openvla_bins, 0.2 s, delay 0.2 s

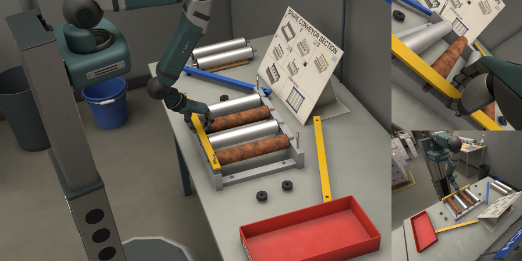R 13 -7 1860, 12 79 61, 96 -24 13, 19, tips 16 30 124, 24 64 125, 6 64 125. Base. Camera 1220, -12 -79 -60

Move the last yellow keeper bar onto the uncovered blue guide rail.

127 125 125 128 128 128 11 128 128 128 128 128 128 128 128 128 128 128 128
